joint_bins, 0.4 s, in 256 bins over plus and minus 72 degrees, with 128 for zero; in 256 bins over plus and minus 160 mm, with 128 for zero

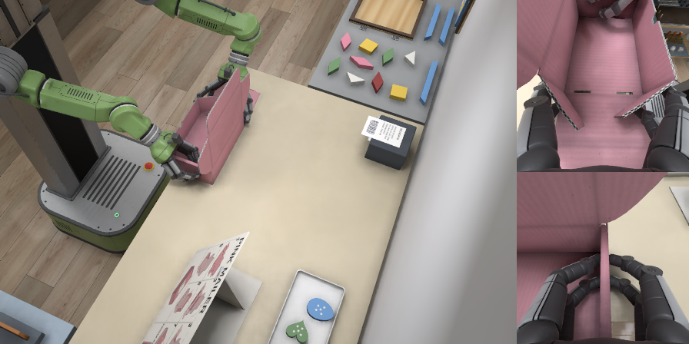R joints -15 -39 65 50 -12 -34 126, 551 -118 33, 76 2 -65, 3 -100 0, 4, tips 19 -7 145, 18 14 144, -18 13 144, -18 -7 142. L joints 12 6 46 23 76 -105 16, 529 115 30, 0 -69 -72, -100 -2 1, 126, tips 18 89 139, 18 -81 144, -18 -74 143, -18 54 145. Torso joints 783. Base. Camera 971 -721 1179, -19 50 -85, 92 39 2

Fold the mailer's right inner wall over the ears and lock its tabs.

128 128 128 128 128 128 128 0 128 128 128 128 128 128 128 128 128 128 128 128 134 141 115 120 136 125 118 255 128 130 128 128 128 128 128 128 128 128 128 128 128 128 128 128
